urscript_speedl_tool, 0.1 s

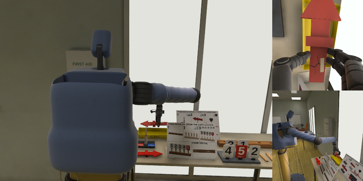R 229 892 2126, 0 97 24, 4 -24 97, 43, tips 0 -31 176, 15 35 178, -15 35 178. Base. Camera 1040, 0 25 97, 100 -1 0

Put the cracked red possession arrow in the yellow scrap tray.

speedl(in_tool([-0.039, 0.065, 0.116, 0.58, -0.05, -0.04]), a=5)
rq_move(207)
set_thumb([0.000, 0.000, 0.000])
set_index([0.000, 0.000, 0.000])
set_middle([0.000, 0.000, 0.000])
set_base([0.000, 0.000, 0.00])
